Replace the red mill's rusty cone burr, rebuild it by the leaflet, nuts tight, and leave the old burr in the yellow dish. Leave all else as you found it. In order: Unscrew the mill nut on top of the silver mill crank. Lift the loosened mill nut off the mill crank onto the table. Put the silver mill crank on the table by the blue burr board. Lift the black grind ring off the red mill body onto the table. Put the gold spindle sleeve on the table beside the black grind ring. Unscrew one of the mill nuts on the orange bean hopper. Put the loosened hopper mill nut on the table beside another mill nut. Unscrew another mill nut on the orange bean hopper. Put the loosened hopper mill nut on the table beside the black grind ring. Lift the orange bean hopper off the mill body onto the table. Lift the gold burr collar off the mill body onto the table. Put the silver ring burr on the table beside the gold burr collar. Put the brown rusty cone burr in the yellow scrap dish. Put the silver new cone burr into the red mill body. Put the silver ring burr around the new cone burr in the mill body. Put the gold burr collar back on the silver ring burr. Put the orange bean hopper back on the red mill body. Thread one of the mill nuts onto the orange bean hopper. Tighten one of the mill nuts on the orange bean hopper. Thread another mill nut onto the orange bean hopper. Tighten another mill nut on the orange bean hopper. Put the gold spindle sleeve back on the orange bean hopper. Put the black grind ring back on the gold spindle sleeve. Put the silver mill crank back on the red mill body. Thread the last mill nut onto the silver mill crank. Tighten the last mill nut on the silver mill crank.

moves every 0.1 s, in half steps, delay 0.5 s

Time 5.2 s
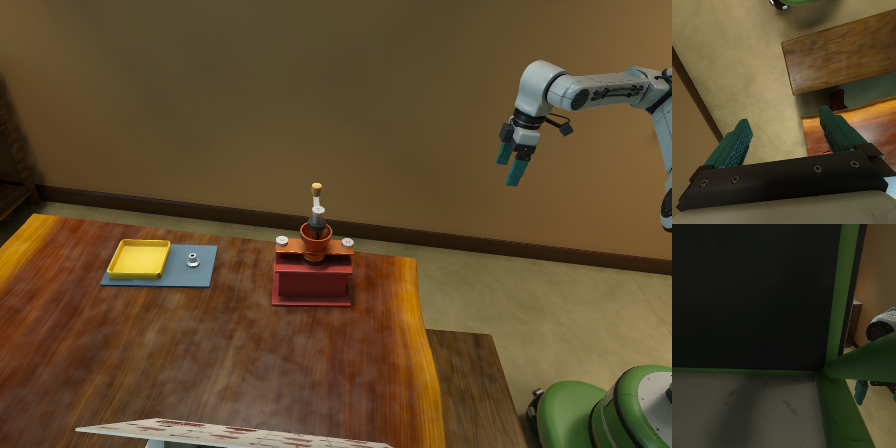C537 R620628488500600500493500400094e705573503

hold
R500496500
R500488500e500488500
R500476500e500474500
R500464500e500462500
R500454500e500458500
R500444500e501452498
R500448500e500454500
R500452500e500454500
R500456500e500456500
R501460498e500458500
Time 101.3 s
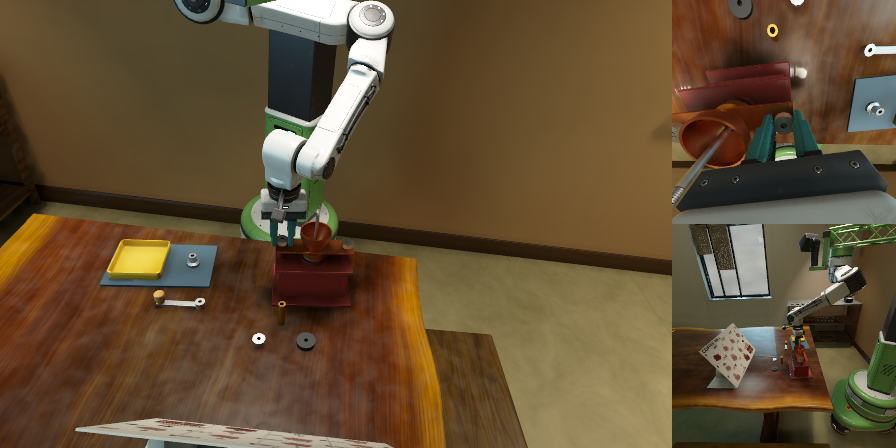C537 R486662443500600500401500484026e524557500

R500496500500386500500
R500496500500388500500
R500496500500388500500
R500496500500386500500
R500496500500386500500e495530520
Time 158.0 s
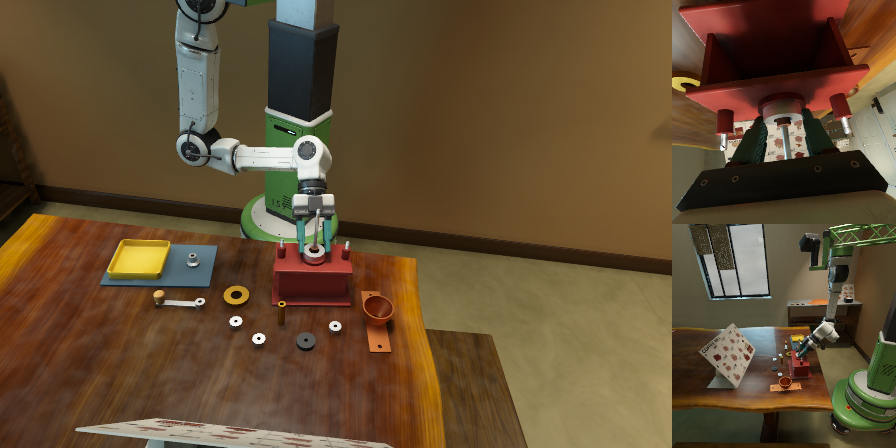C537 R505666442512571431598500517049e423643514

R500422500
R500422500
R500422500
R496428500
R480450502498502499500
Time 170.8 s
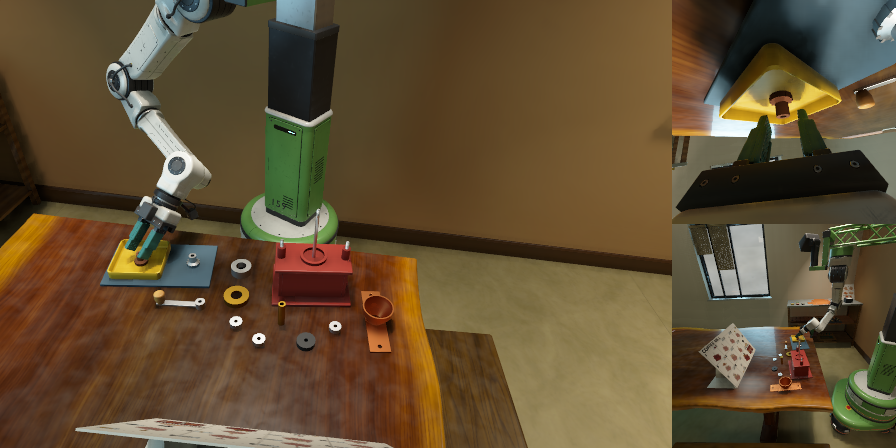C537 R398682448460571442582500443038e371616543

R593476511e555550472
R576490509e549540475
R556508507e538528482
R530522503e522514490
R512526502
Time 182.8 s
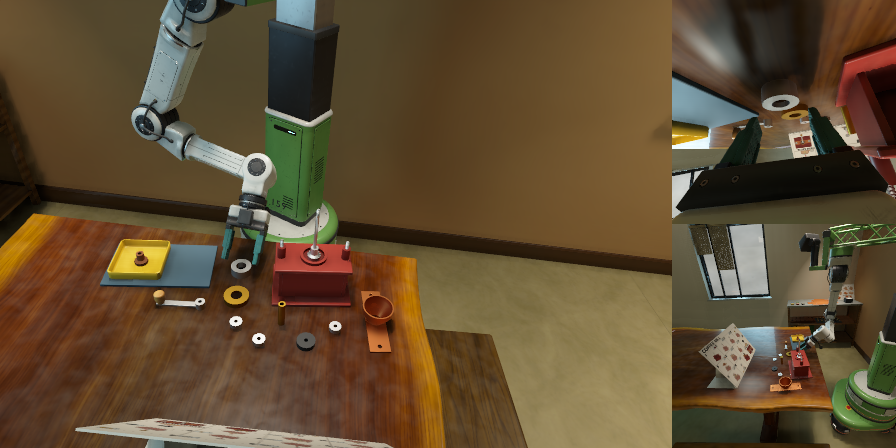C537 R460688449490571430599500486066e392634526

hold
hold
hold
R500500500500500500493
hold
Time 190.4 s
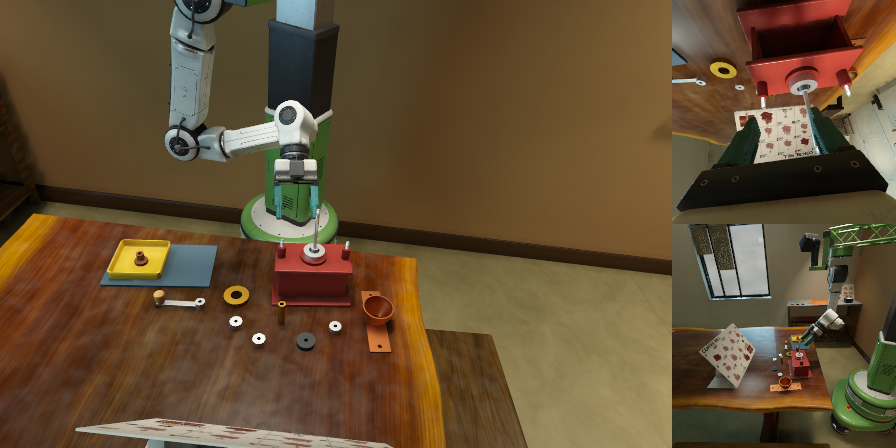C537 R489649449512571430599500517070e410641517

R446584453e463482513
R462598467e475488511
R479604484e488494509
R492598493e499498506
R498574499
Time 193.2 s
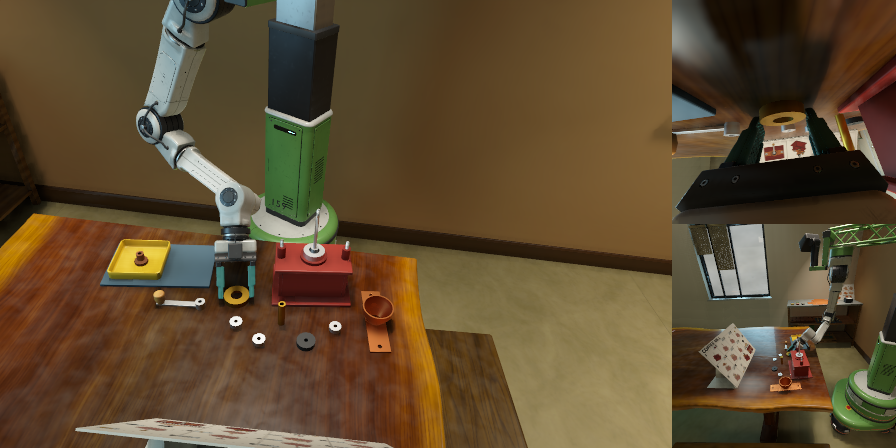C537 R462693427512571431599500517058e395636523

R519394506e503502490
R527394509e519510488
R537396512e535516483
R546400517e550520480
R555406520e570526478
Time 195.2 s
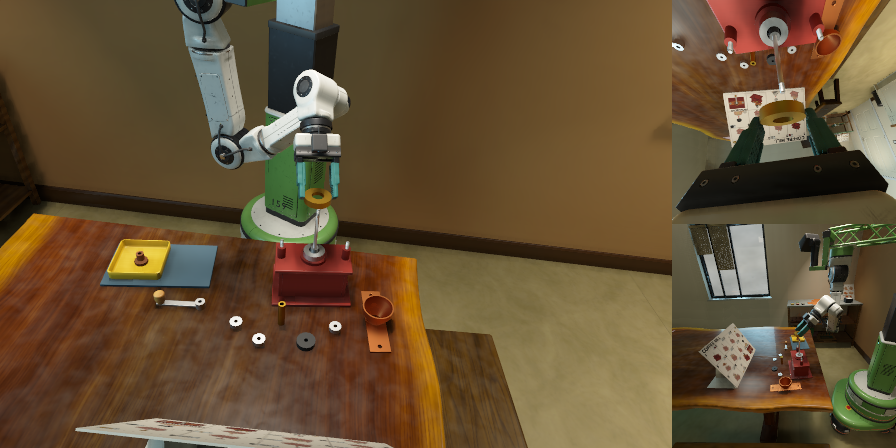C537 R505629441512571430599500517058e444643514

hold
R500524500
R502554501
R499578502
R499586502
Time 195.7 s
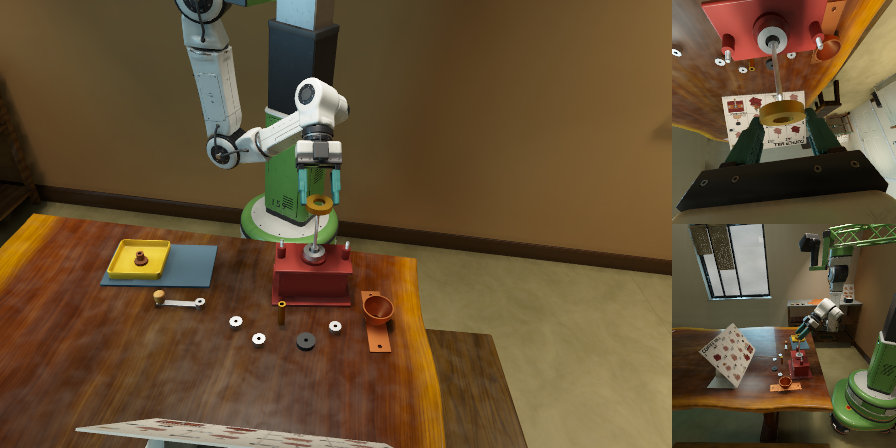C537 R505632442512571431599500517058e443643514

R499590502
R499586502
R499568502e464498495
R500544500
R502522501
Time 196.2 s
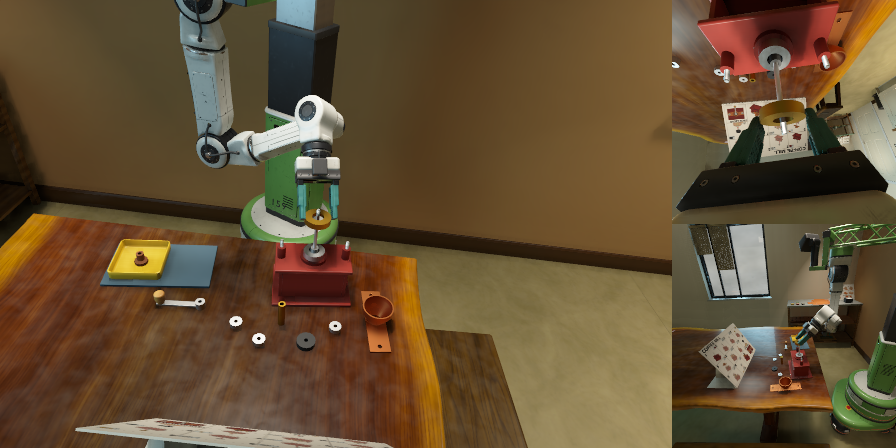C537 R505646442511571431599500516058e432644515

hold
hold
hold
hold
hold
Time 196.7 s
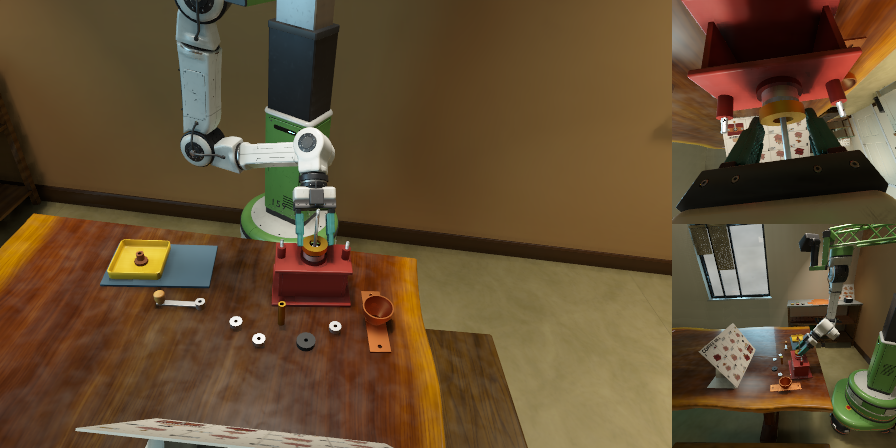C537 R505662442512571431599500517058e425643515

R500502500
R500504500
R500506500
R500506500
R499508502
R499506502
hold
R500500500
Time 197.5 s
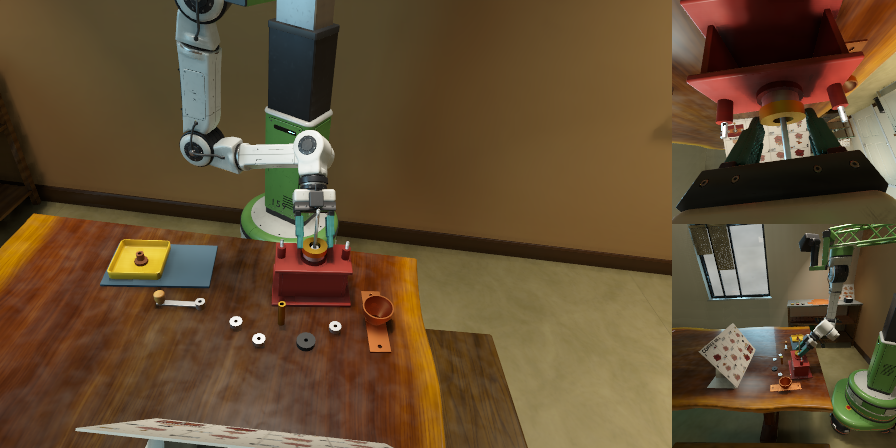C537 R505663442512571431599500517058e425643515

hold
hold
R500500500500500500517
hold
hold
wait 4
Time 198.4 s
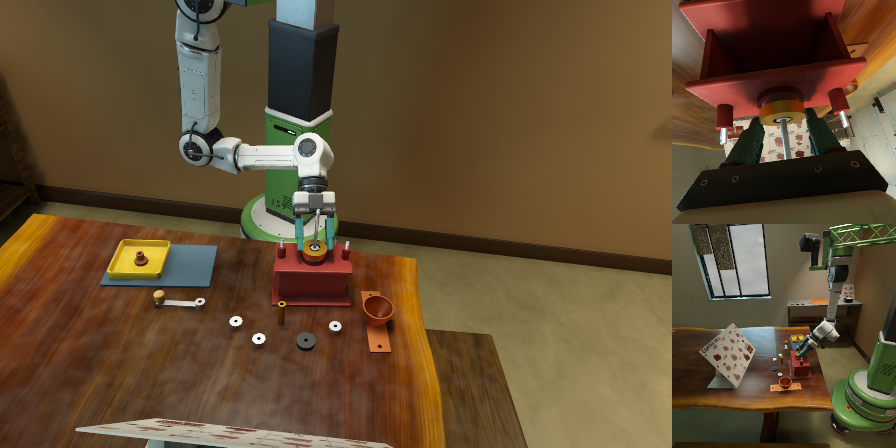C537 R505665442512571431599500517058e424643515

hold
R496482519
R493460537500502500503
R492440555507516499500
R497428563515534502505
R511428550520544502500
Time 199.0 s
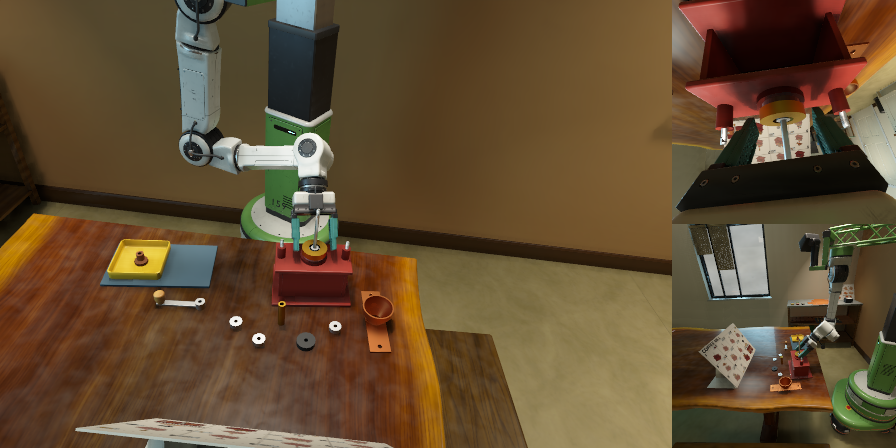C537 R505665442512571431599500517075e424643515

R525440528522546501504
R532464500519540499500
R533484482515532497500e603482506
R531496474514528496500e591478515
R532498479514528496500e587474517
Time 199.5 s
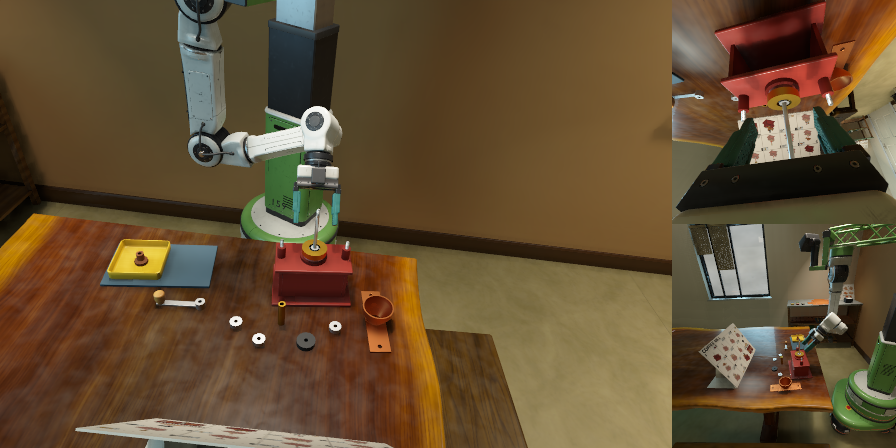C537 R505650454499577436600499498080e436644516

R539502467515536495500e599462508
R554512446519550490503e629440500
R567520430524560486505e653414490
R571524428524564482500e653394479
R573530429523566476500e629388456
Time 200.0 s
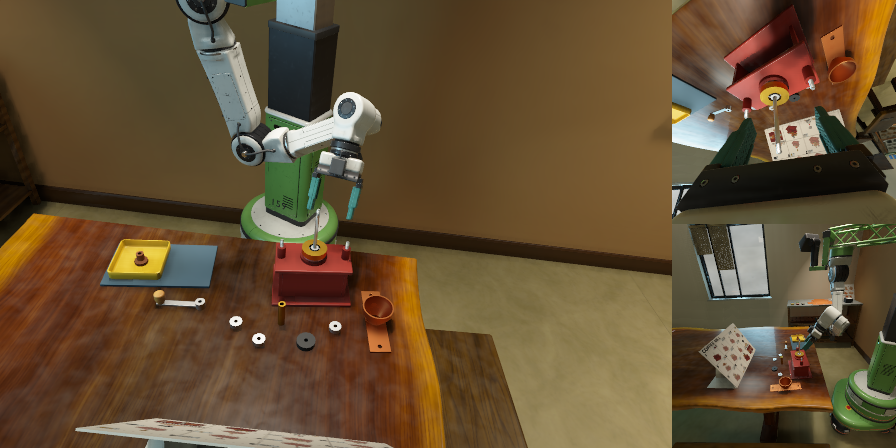C537 R513645451483585451595500468082e463639517

R574540431519566474500e592400431
R569554436516566472500
R558574443512566470500
R546588455508562470500
R531592469505550475500
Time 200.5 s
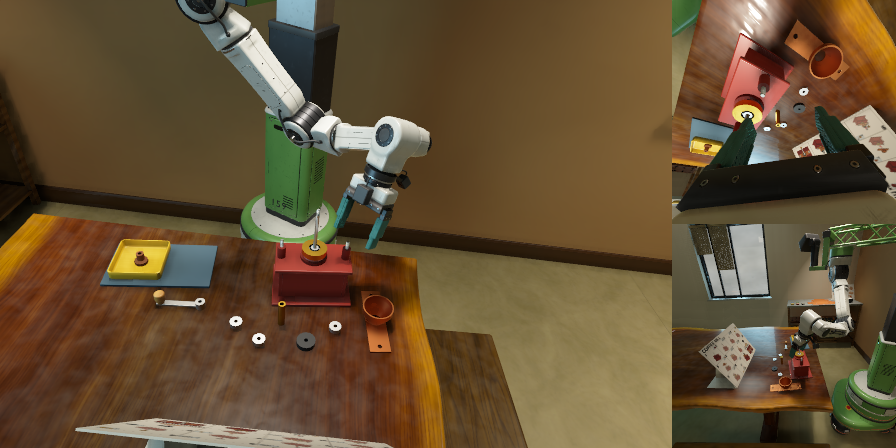C537 R530651434477596481565500424087e498616512

R517582482501536482500
R505562491499518490500
R499538497498506496500
R498516499
hold
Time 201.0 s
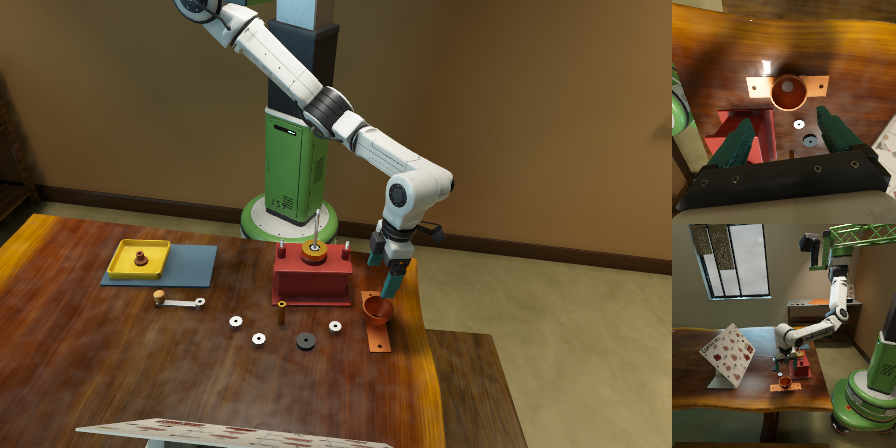C537 R544670422496600500516501401087e505603494

hold
hold
hold
hold
hold
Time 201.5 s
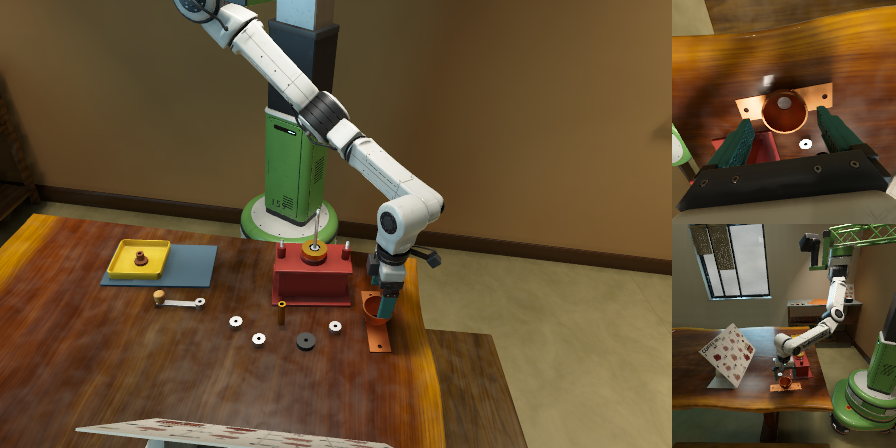C537 R544679421500600500508500400087e503605491

Re505494499
Re515482502
R500500500e520474502
R500500500e520474502
Re519474499
Re519472499
Re517472498
Re515472497
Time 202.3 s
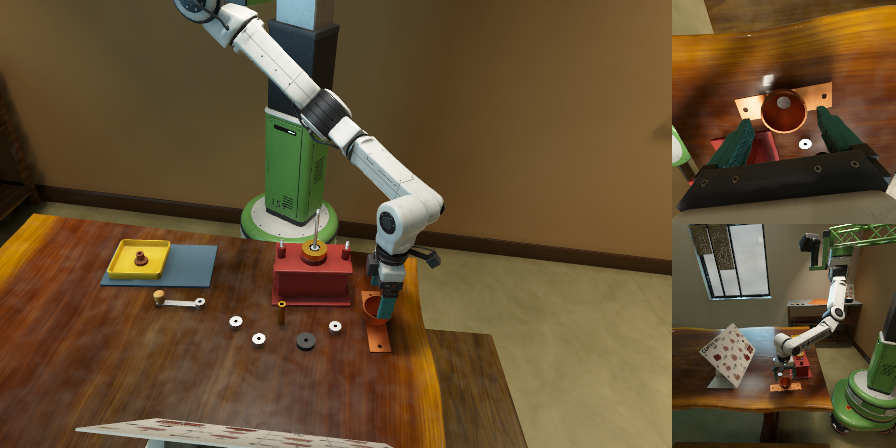C537 R544679421500600500508500400087e506602492

Re515472495
Re513474494
hold
hold
hold
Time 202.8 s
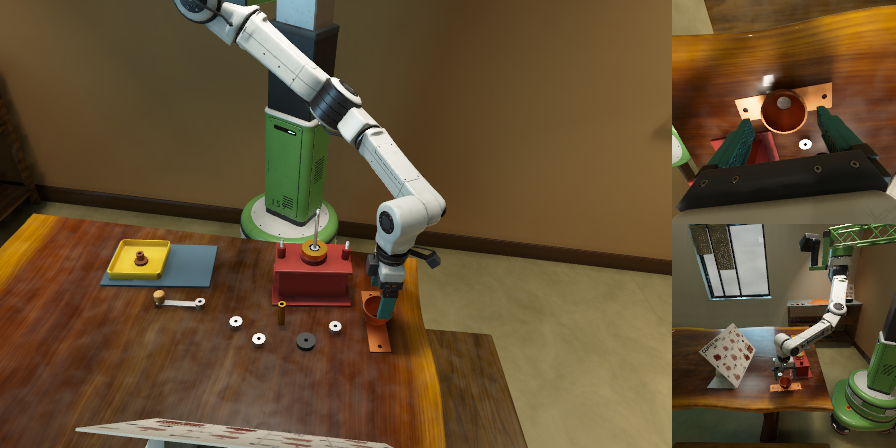C537 R544679420500600500508500400087e510595492

R500516500
R500530500
R500536500
R500532500500500500476
R500524500
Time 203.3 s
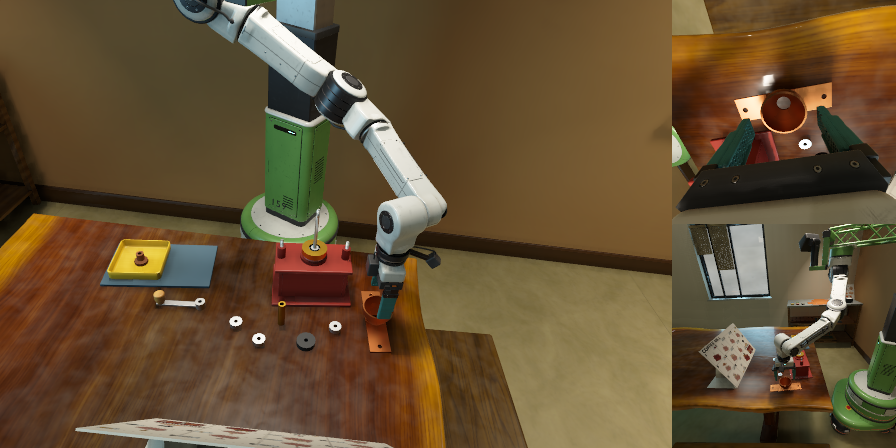C537 R544679420500600500508500400087e512591491

R500514500
hold
hold
hold
hold
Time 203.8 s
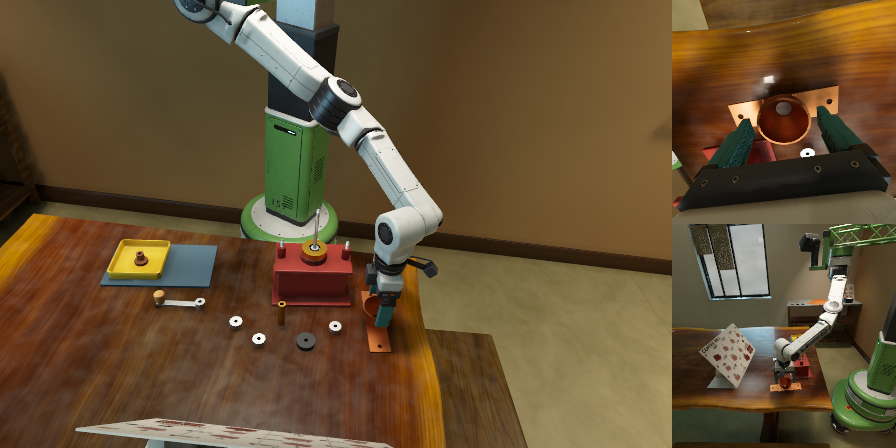C537 R544687420499600500508500400087e508595487

hold
R500500500500500500491
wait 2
R500474500
R499448502500496500500
R502416501501482498500
R500396500500468500500e537450537
R501386498500456500500
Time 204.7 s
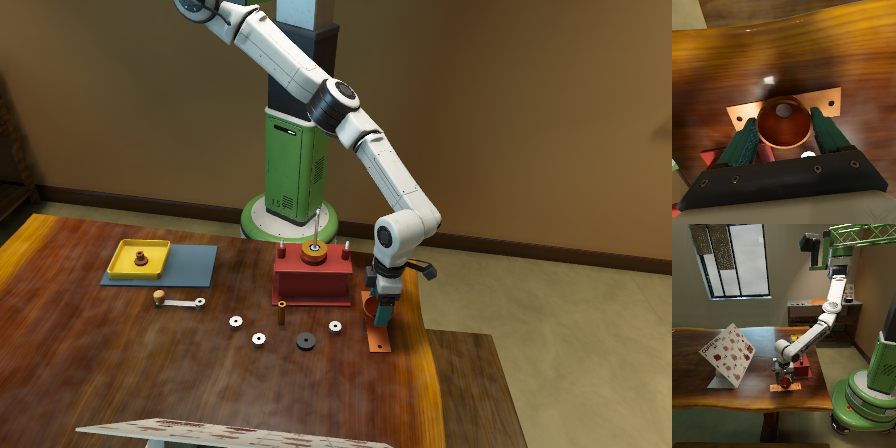C537 R544688420500600500508500400071e508595486

R502386501500450500500
R500386500500446500500
R500384500499446502500
R499384502499446502500e521448516
R494386503500446500500e518448517
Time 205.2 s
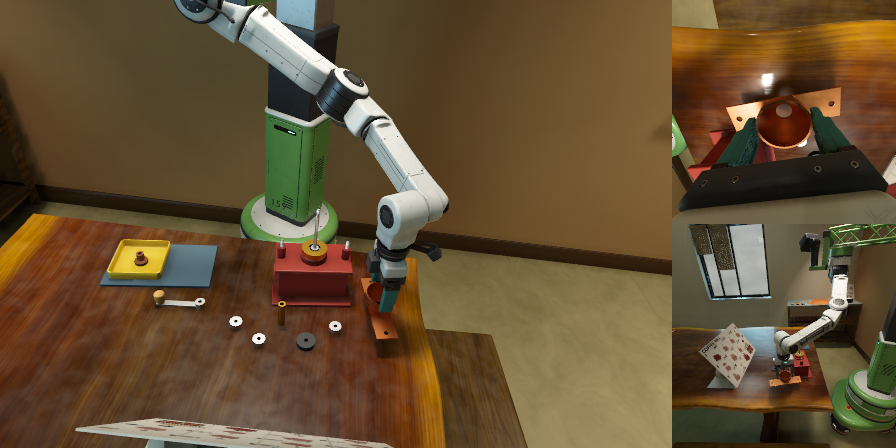C537 R544670420500600500523500403071e515586495

R479392513500446500500e517454523
R460402521499446502500e514464536
R439422534499446502500e511478545
R423442546502446501500e506494554
R412466553502446501500e502508554
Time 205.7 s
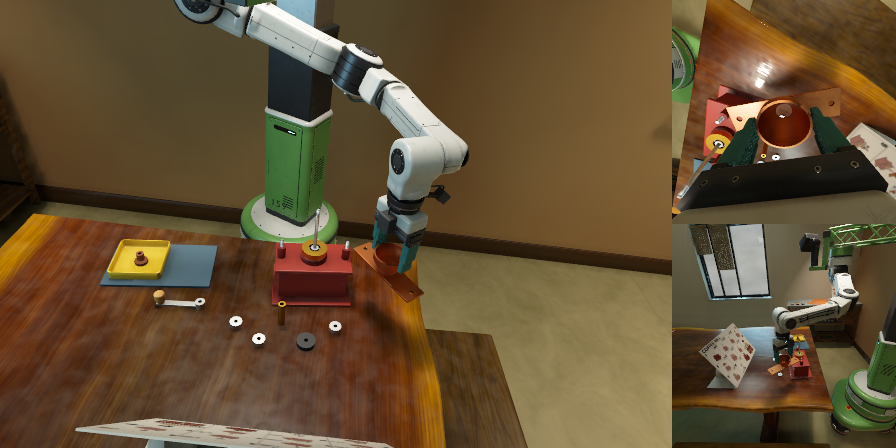C537 R544641421500600500566500425071e521574500

R407482555499446502500e498518556
R404492556499448502500e495524550
R408498553501450503500e497512546
R421508545501462503500e499494534
R439518534501476503500e499500527
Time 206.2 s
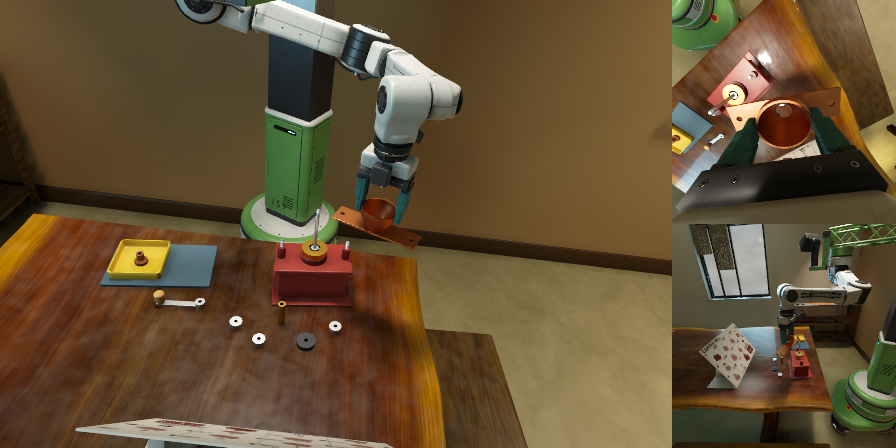C537 R530621429501600500594499465071e523570513

R465526521500488500500
R484528507
R497518501500498500500
hold
R500498500
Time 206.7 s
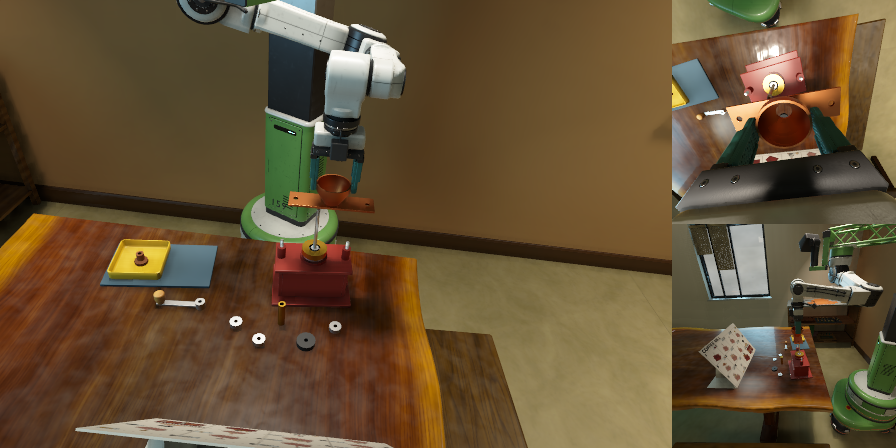C537 R508621442501600500600499505071e523572524

hold
hold
R500518500
R499540502
R499558502
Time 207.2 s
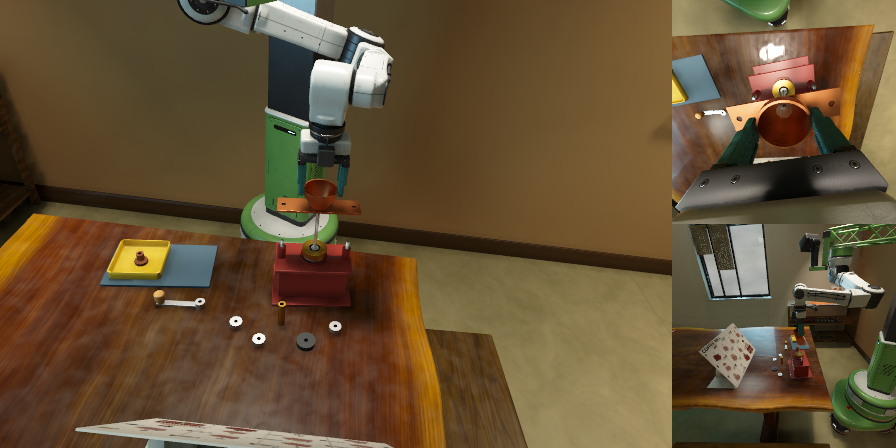C537 R505626444501600500600500509071e522575525

R500566500
R500568500e488532505
R500564500e489528503
R499548502e491522504
R499532502e493516501
R500514500e497506501
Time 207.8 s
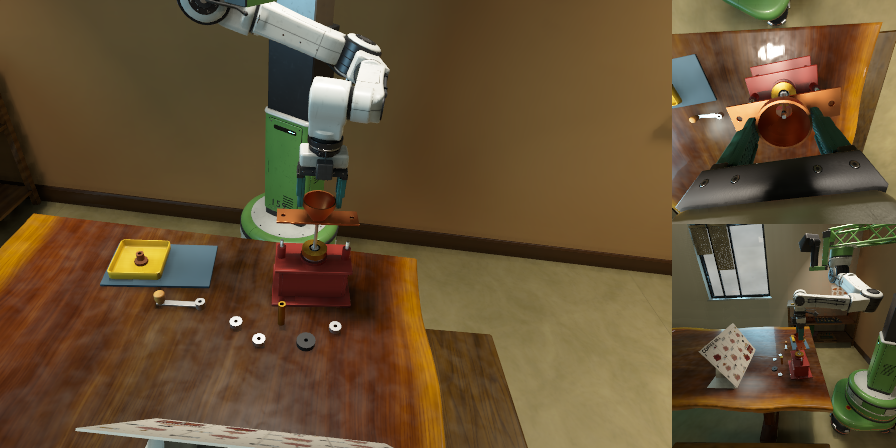C537 R505637444501600500600500509071e520581526

hold
hold
hold
hold
hold
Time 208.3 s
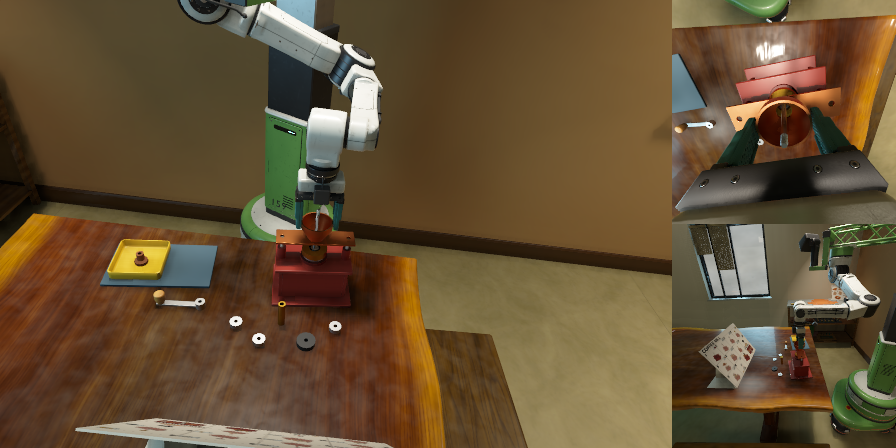C537 R505649444500600500600500509071e518587526

R500502500
R500506500
R500508500
R499508502
R499510502
R500510500
R500508500
R500508500
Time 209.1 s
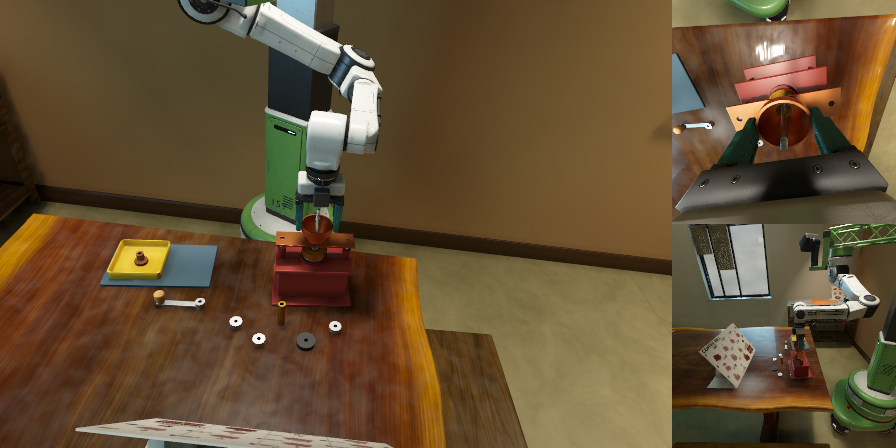C537 R505650444501600500600500509071e517587526

R500508500
R500508500
R500504500
hold
hold
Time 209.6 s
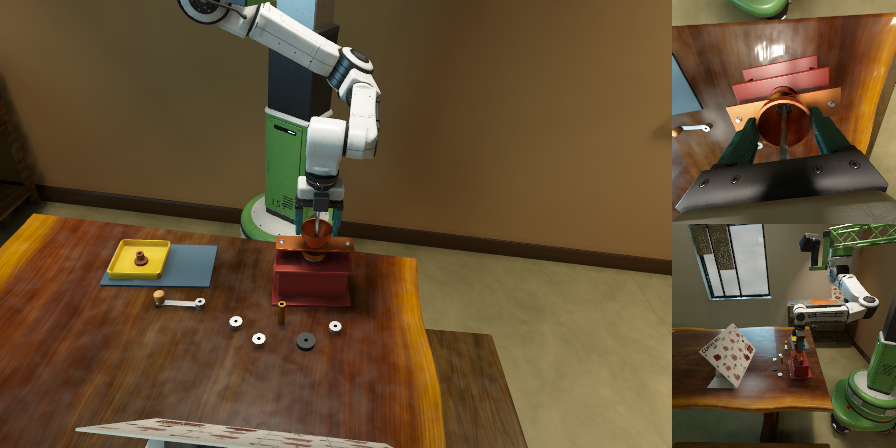C537 R505653444501600500600500509071e517589526

R500500500500500500516
hold
hold
hold
hold
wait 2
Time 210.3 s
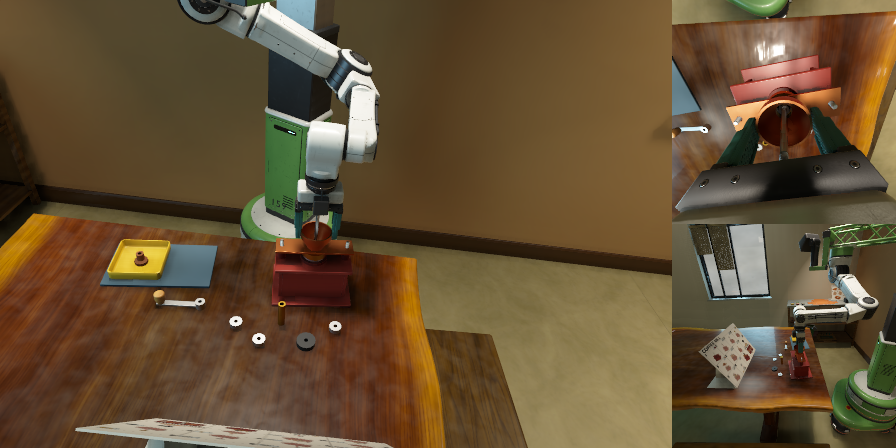C537 R505655444500600500600500509071e516589526

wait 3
R499478502
R500456500500502500492
R506442490500504500500
R512448475500508500483
R522472453500516500500
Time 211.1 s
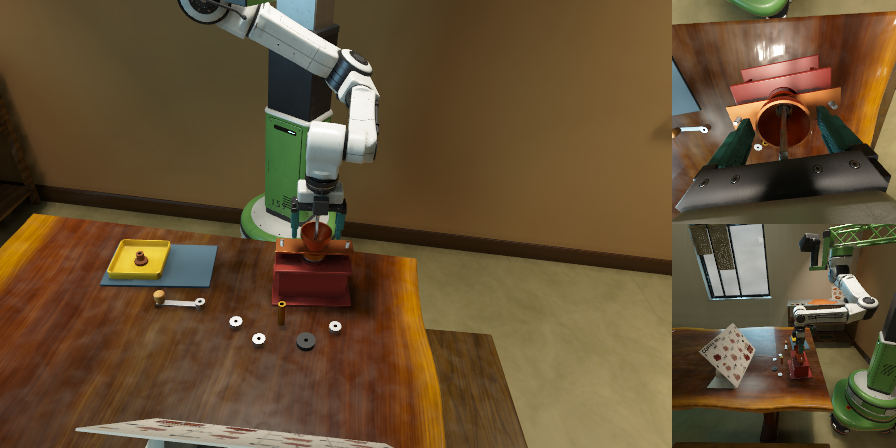C537 R505655444500600500600500509087e516589526

R530502434500524500472e509482436
R538522421500530500500e505488422
R541534415500534500479e498496418
R539548419500534500500e489508418
R535560426500534500492e483514426
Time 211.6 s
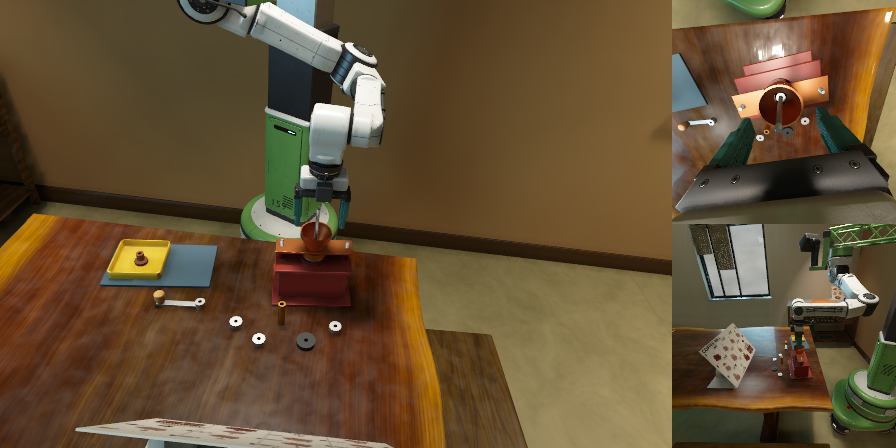C537 R507644439500600500600500502076e519584521

R529576441498534499500e479522433
R522588453498534499500
R514596471498534499500
R508600486498534499500
R504596498499528497500
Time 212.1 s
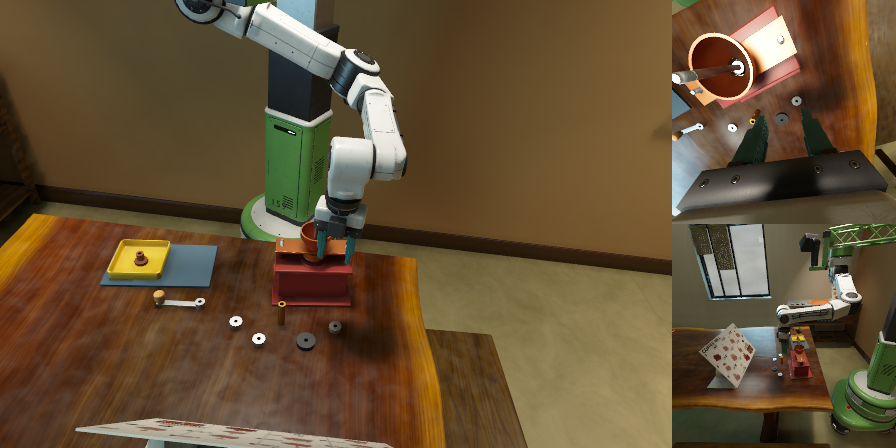C537 R517654419499600501596501474041e518583500

R500586500499522497500
R500562500498512499500
R500540500
R500518500
R500506500
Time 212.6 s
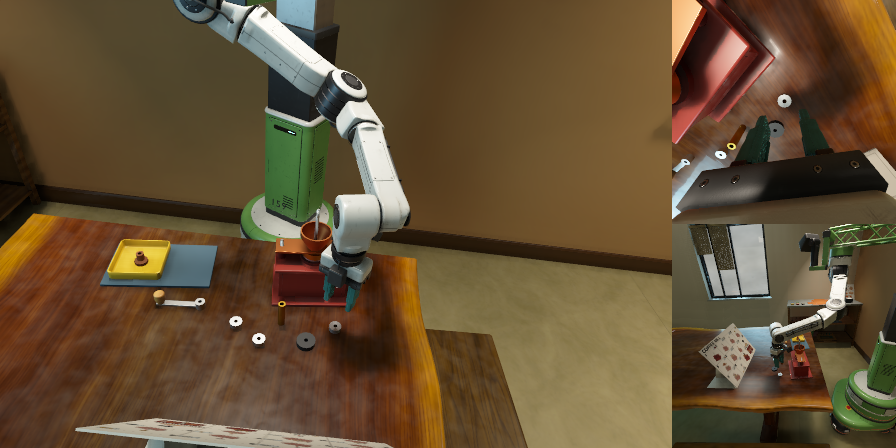C537 R520678411499600501585501447041e510593489

hold
hold
hold
R499516502
R499530502e491506488
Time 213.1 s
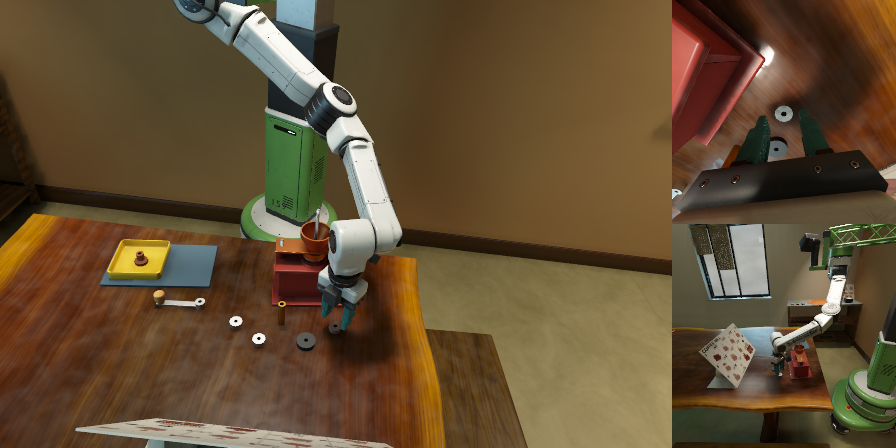C537 R521688411500600500582500443041e507597487

R499534502
R502528501500500500480
R500522500
R501512498
R500504500
hold
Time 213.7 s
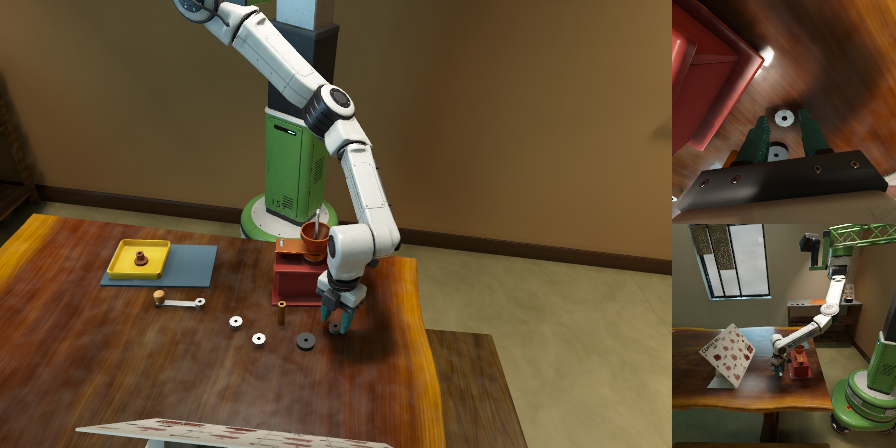C537 R521693412500600500582500443041e505599485

hold
hold
hold
hold
R500474500500494500500
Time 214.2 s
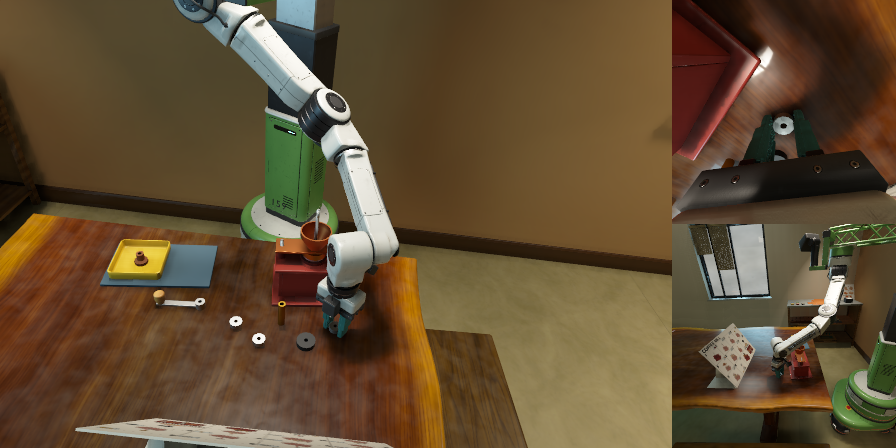C537 R520696411500600500582500443025e503600483

R500450500500482500500
R502430501500448500500
R499426502500412500500
R501424503500392500500e524476523
R501426505502388501500e522476522
R500430512501386503500e519482527
R500432521499386502500e516490537
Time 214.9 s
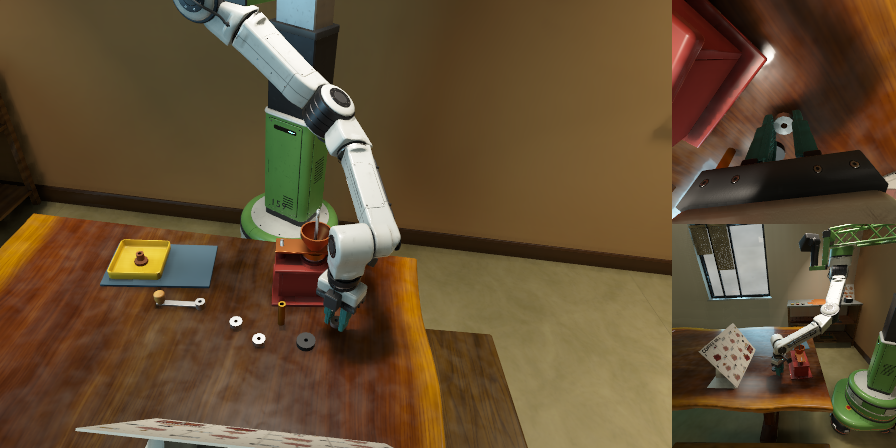C537 R521687412500600500591500458025e507597487

R502438533500386500500e514496545
R503446543502386501500e511502550
R505454551502386501500e505508556
R506460559500386500500e500514560
R504468562500386500500e496522564
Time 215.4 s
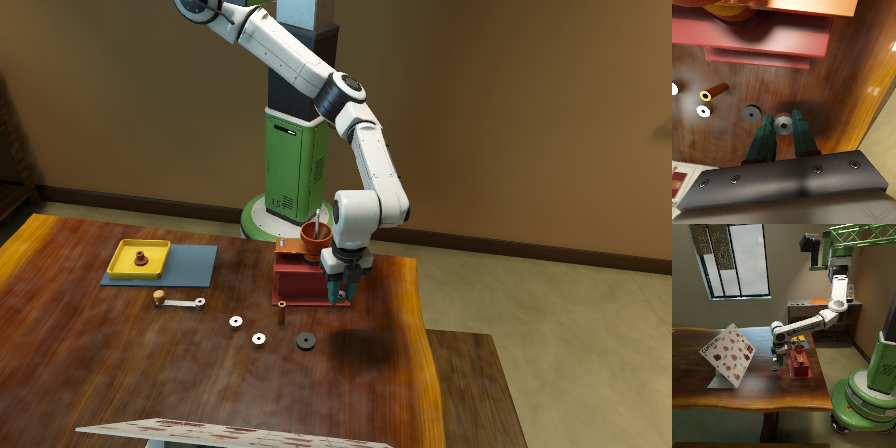C537 R521668414500600499585500553025e512592495

R504474566500386500500e491526564
R505476567502386501500e486528561
R505478567501388503500e481530558
R505490560500404500500
R503502552500424500500
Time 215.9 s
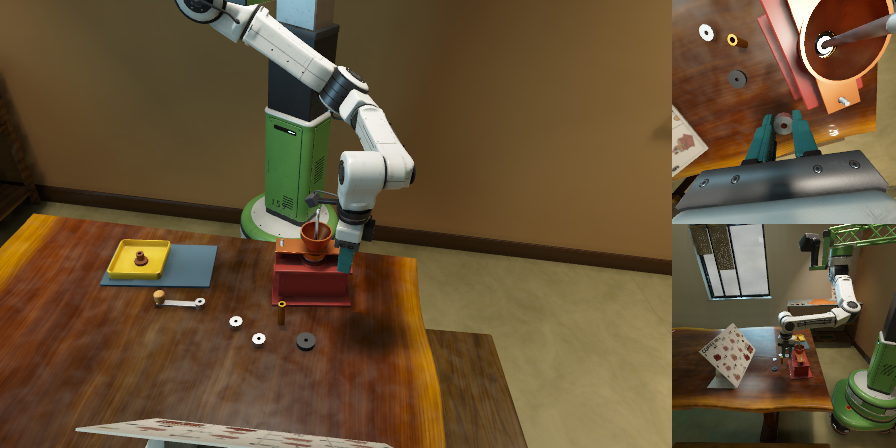C537 R522657428501600500498500600025e514595510

R502516533502454501500
R503526515502480501500
R501520503500494500500
hold
hold
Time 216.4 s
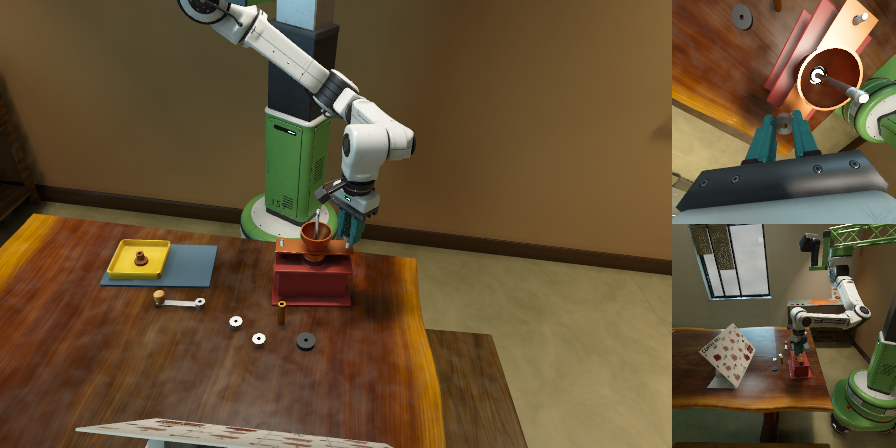C537 R523653444500600500420500560025e508604525

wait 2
R500502500
R500506500
R500510500
R500510500
R500510500
R500510500
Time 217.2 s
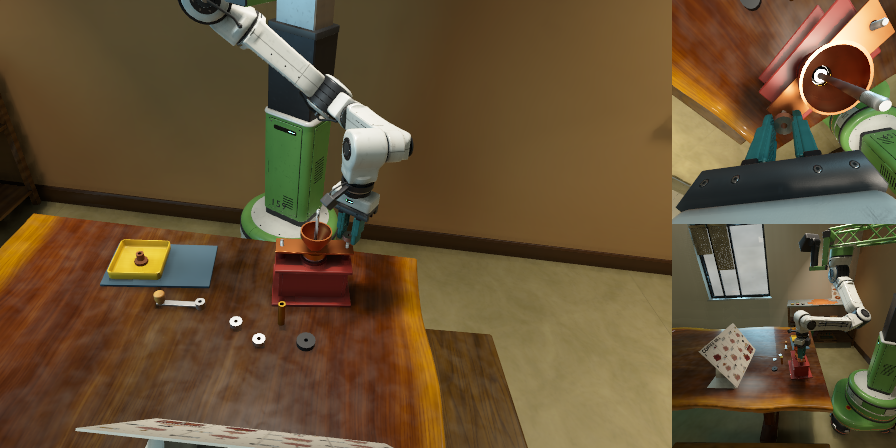C537 R524657446500600500415500552025e506606526

R500510500e502498501
R499510502
R499506502
R500504500
R500498500
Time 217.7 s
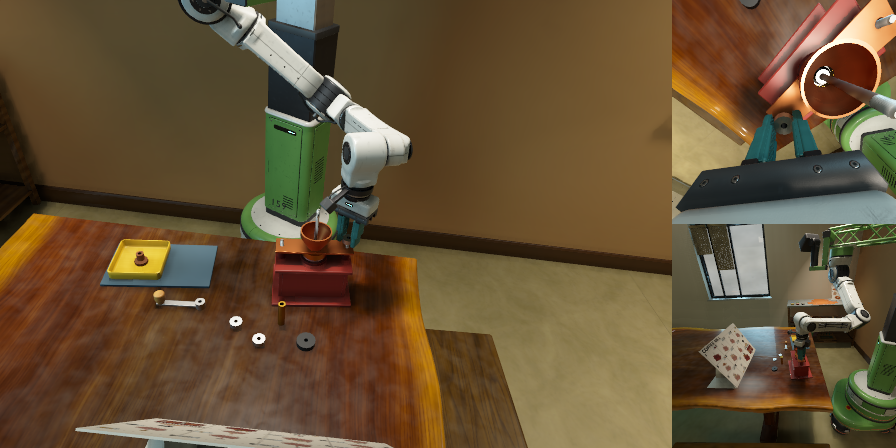C537 R524660446500600500415500553025e505608526

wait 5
R500500500500544500500
R500502500500590500500e520470505
R500502500500610500500
R500502500500610500500
R500502500500610500500e524464502
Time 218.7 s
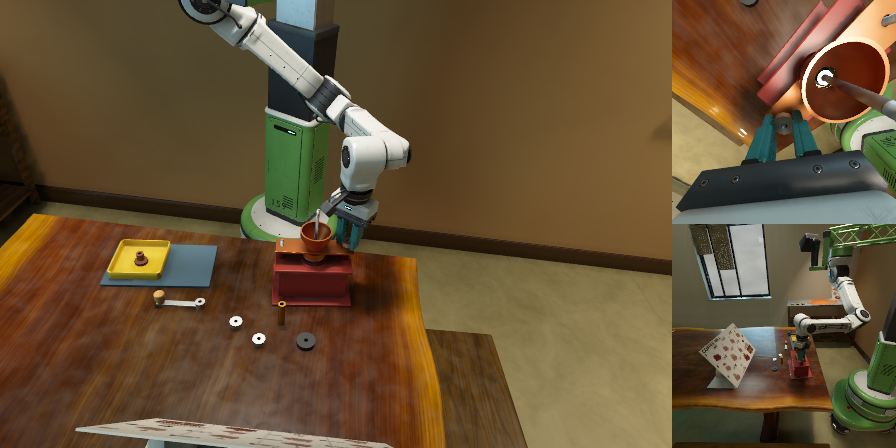C537 R524661446500600500415500553025e505608526

R500502500500612500500
R500502500500612500500
R500502500500610500500e519466499
R500502500498610499500
R498502499498612499500
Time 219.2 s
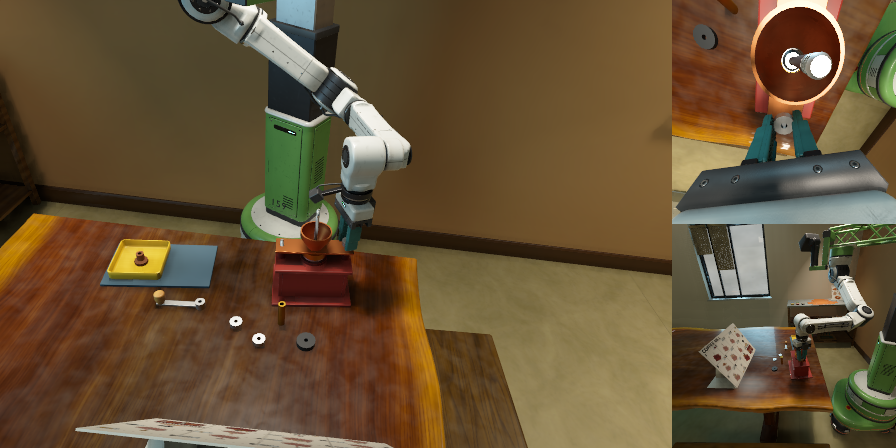C537 R524661446500600500479500598025e511599527

R498502499500612500500e516466496
R498502499500610500500
R498502499500610500500
R498502499500612500500
R498502499500612500500e512472495
